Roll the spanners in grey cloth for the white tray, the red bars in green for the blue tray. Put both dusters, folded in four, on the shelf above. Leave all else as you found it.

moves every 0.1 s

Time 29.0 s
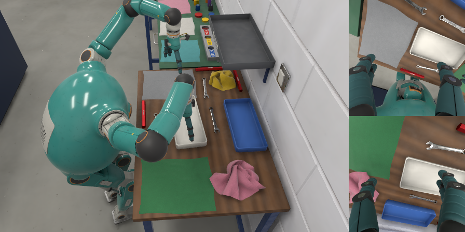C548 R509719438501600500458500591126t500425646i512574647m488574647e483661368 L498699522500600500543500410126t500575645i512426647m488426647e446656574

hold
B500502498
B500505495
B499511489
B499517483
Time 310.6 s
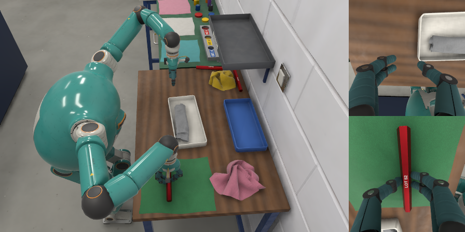C548 R494751391498600500400498495016t500482645i512515646m488515646e446684335 L497729525501600500507500400045t500531646i512470647m488470647e455673587

R503506499
R502505500
R501505500
R500504500
R500504500
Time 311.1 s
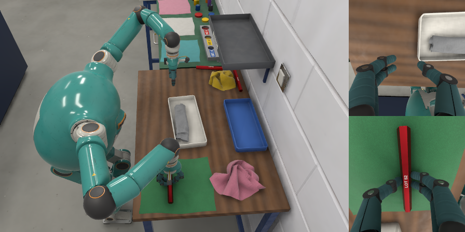C548 R495754391498600500400498495016t500482645i512515646m488515646e447684335 L497729525501600500507500400045t500531646i512470647m488470647e455673587

hold
hold
hold
R498500500
R496500500
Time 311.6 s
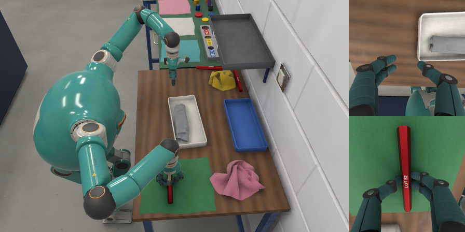C548 R495755391498600500400498495016t500482645i512515646m488515646e447685335 L497729525501600500507500400045t500531646i512470647m488470647e455673587

R494500500
R493500499
R492500499
R491500499500499500500
R491499500
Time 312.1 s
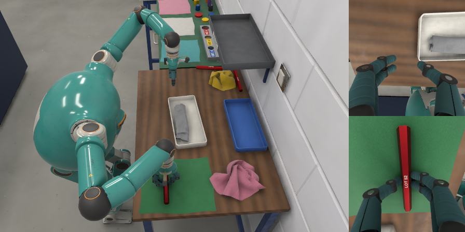C548 R490755390499600500400499494016t500482645i512515646m488515646e444684334 L497729525501600500507500400045t500531646i512470647m488470647e455673587

R491499500
R492500500
R492500499
R492500499
R492499500
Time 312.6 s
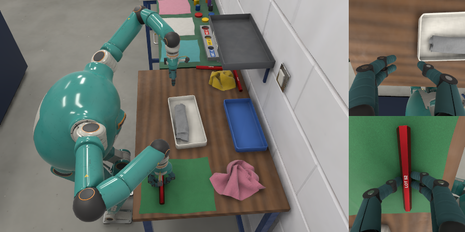C548 R486755390499600500400499494016t500482645i512515646m488515646e440684333 L497729525501600500507500400045t500531646i512470647m488470647e455673587

R495499500
hold
R500500500
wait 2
R502499500
R504499500
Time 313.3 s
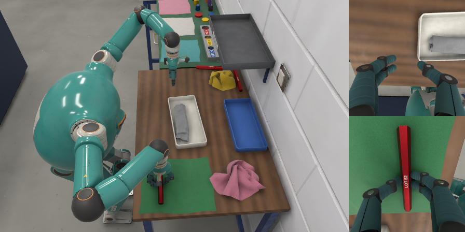C548 R485755390498600500400498494016t500482645i512515646m488515646e439684333 L497729525501600500507500400045t500531646i512470647m488470647e455673587

R505500501
R505500501
R503501500
R501502500
hold
hold
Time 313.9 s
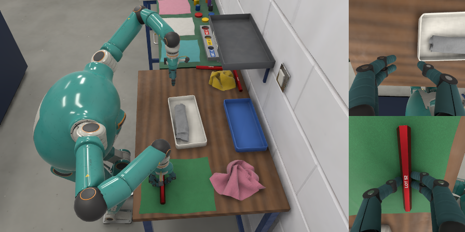C548 R487755390499600500400499494016t500482645i512515646m488515646e441684333 L497729525501600500507500400045t500531646i512470647m488470647e455673587

R497501500500500501500
R494501499500500502500
R492501499500499502500
R491501499500499503500
R490501499500500503500
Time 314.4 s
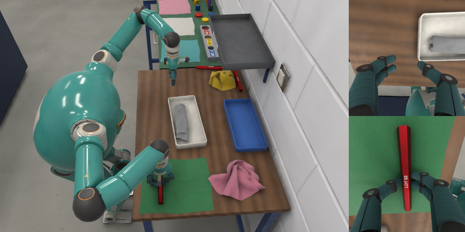C548 R485755390497600499400497493016t500482645i512515646m488515646e440684333 L497729525501600500507500400045t500531646i512470647m488470647e455673587

R491501499500500503500
R491501499500500503500
R491501499
R490501499500500503500
R490501500500500503500
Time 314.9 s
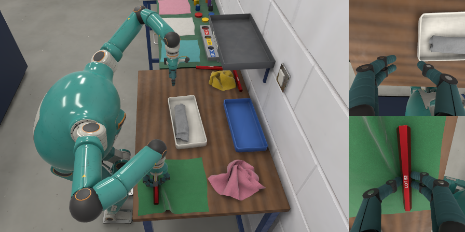C548 R480755390492600500401492493016t500482645i512515646m488515646e438683333 L497729525501600500507500400045t500531646i512470647m488470647e455673587

R491501500500500503500
R492501499500500503500
hold
R497502499
hold
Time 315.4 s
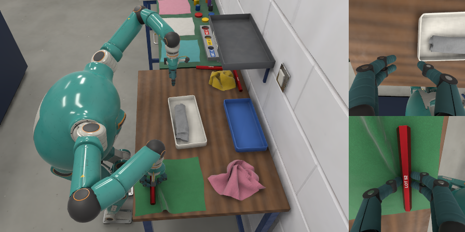C548 R477755390490599500401490493016t500482645i512515646m488515646e437683333 L497729525501600500507500400045t500531646i512470647m488470647e455673587

hold
R499499499
R499496499
R499494498
R499493496
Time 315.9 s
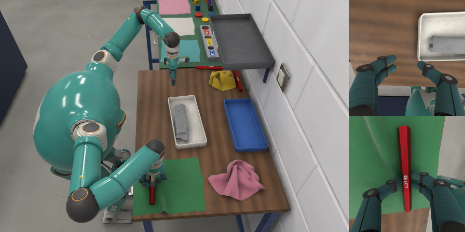C548 R476753389489599500401489493016t500482645i512515646m488515646e436683332 L497729525501600500507500400045t500531646i512470647m488470647e455673587

R499495491500499499500
R498498486500497499500e484502497
R496499481500497499500
R496499479500496498500
R496499478500496498500
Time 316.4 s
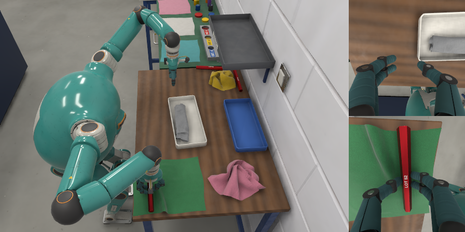C548 R475752380492600499401492487016t500482645i512515646m488515646e426684331 L497729525501600500507500400045t500531646i512470647m488470647e455673587

R496499479500496498500
R496499482500497499500
R497500487500498499500
R499500493
hold
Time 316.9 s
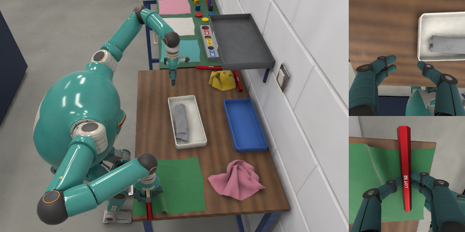C548 R473752372494600499402493484016t500482645i512515646m488515646e416684331 L497729525501600500507500400045t500531646i512470647m488470647e455673587

hold
hold
R500501500
R500504500
R500505501500501501500
R500505501
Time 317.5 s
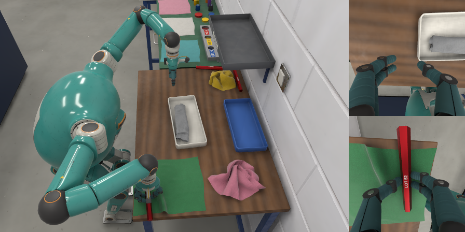C548 R473754373493600499402493484016t500482645i512515646m488515646e417683331 L497729525501600500507500400045t500531646i512470647m488470647e455673587

R500505500
R498504500500501501500
R496502500499502501500
R493501499499502502500
R492501499500502503500
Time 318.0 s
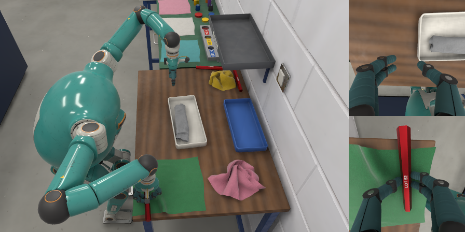C548 R472755373491600498401491487016t500482644i512515646m488515646e417683331 L497729525501600500507500400045t500531646i512470647m488470647e455673587

R491502500500502503500
R491502500500502504500e499503499
R492502500500502504500
R495502500
hold
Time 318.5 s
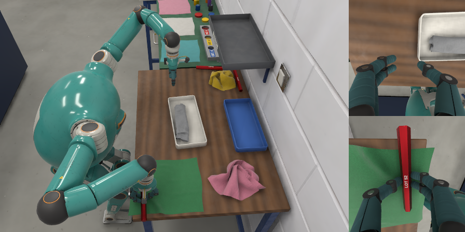C548 R469755373487599499401487490016t500482644i512515646m488515646e416684331 L497729525501600500507500400045t500531646i512470647m488470647e455673587

hold
hold
R499499500
R500496500
R502494501
R503493503500501500500
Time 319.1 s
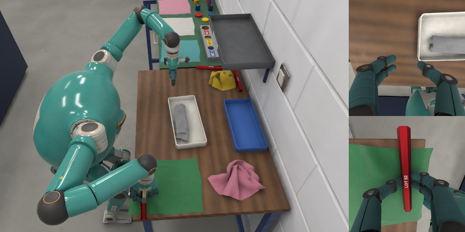C548 R469753373487599499401487490016t500482644i512515646m488515646e416684331 L497729525501600500507500400045t500531646i512470647m488470647e455673587

R506495507500501499500
R509497511500501498500
R512499514500501497500
R514500516500501496500
R515500517500501496500
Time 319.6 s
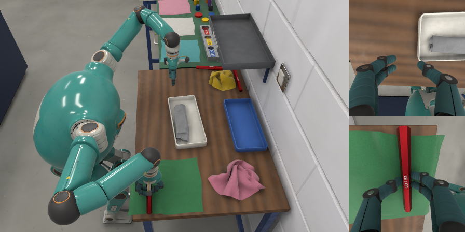C548 R475752380492600499401492492016t500482644i512515646m488515646e424683331 L497729525501600500507500400045t500531646i512470647m488470647e455673587

R515499517501501496500
R515499517501501496500
R514500517500501496500
R512501514500501497500
R508502510501501498500
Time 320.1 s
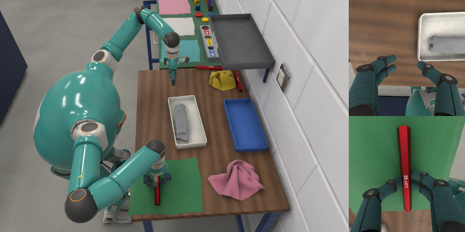C548 R483752388498600500400498494016t500482644i512515646m488515646e435683332 L497729525501600500507500400045t500531646i512470647m488470647e455673587

R505503505
R502504501
R500505500
R499504500
R500502501
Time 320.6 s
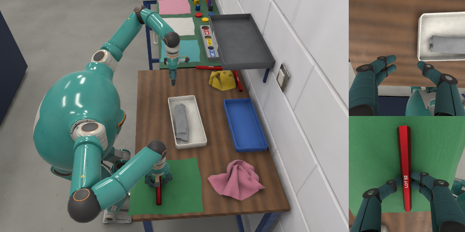C548 R483755389498600500400498494016t500482644i512515646m488515646e437683333 L497729525501600500507500400045t500531646i512470647m488470647e455673587

hold
R500500500
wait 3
R500500500t500510496i500492497m500492497
Rt500501500i500499500m500499500
Rt500499500i500501500m500502500
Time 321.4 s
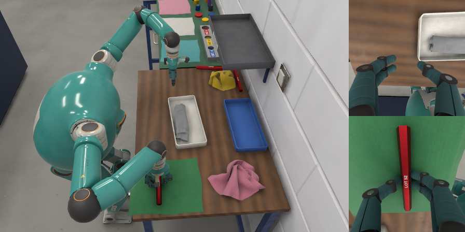C548 R483755389499600500400499494017t500481645i512516646m488515646e437683333 L497729525501600500507500400045t500531646i512470647m488470647e455673587

Rt500499500i500502500
Ri500501500
Rt500499500i500502500m500501500
Rt500497500i500502500m500502500
hold
